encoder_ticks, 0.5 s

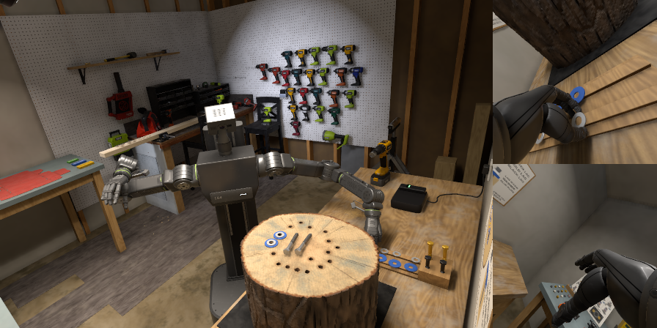R joints 148 103 -102 135 -110 66 -144, 420 -369 1100, 64 0 -77, 77 0 64, 81, tips 13 -10 103, 18 89 104, 3 90 105, -11 90 102, -24 88 86. L joints -41 63 42 94 95 -61 -44, 367 541 723, 0 0 -100, -92 39 0, 25, tips 13 -20 105, 20 -57 106, 5 -58 106, -8 -33 55, -18 -33 50. Torso joints 558. Base. Camera 1349 65 1566, -92 2 -38, 7 99 -12
3731,3215,883,3585,795,2794,415,81,13,-10,103,18,89,104,3,90,105,-11,90,102,-24,88,86,1582,2765,2529,3114,3127,1357,1545,25,13,-20,105,20,-57,106,5,-58,106,-8,-33,55,-18,-33,50,558,0,0,2048

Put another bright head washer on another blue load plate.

3731,3214,883,3585,795,2794,415,81,13,-10,103,18,89,104,3,90,105,-11,90,102,-24,88,86,1582,2765,2529,3114,3127,1357,1545,8,13,-29,103,19,-54,105,5,-54,104,-8,-34,53,-17,-33,48,558,0,0,2048
